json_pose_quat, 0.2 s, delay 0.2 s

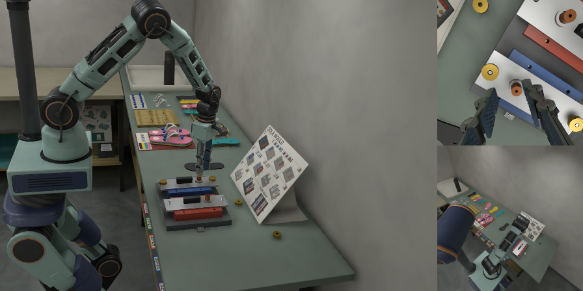R 487 98 854, 0 -1 -100, -67 -74 1, 39. Base. Camera 137 -1208 1559, 27 87 -41, 96 -26 8
{"arm": {"position": [0.487, 0.098, 0.854], "rotation": [0.003, 0.934, -0.358, 0.001], "gripper": 0.039}, "base": [0.000, 0.000, 0.000]}

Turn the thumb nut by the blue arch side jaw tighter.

{"arm": {"position": [0.524, 0.099, 0.844], "rotation": [0.002, 0.980, -0.197, 0.005]}}
